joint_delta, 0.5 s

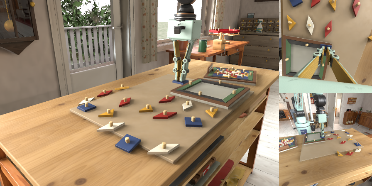R joints -26 32 115 1 31 -67, 644 298 930, 2 2 -100, 100 3 2, 11. Torso joints 84. Camera 152 1123 1198, 63 -70 -35, -75 -67 -2

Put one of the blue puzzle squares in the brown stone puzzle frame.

R515488558490466517489
